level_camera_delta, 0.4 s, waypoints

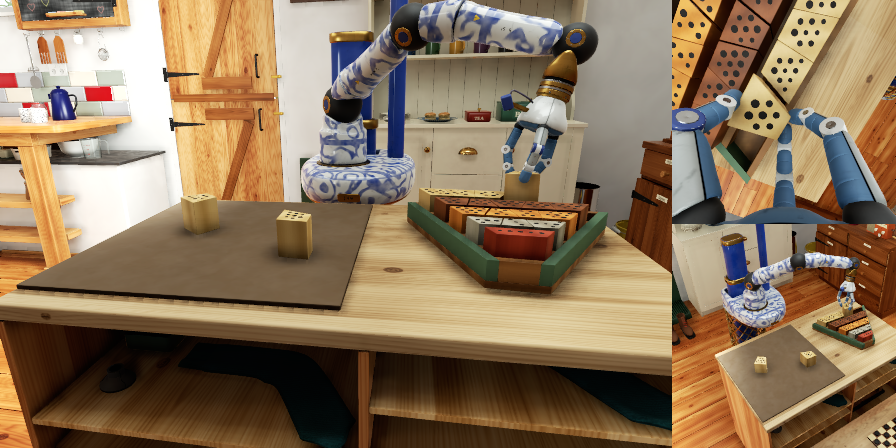R 355 170 823, -33 94 -9, 24 17 96, 40, tips 0 -58 146, 10 8 147, -11 7 147. Base. Camera 285, -1 30 95, 100 2 0

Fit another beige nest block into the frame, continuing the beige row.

R498503500500499502485t500520499i498487496m501488496 B500500500
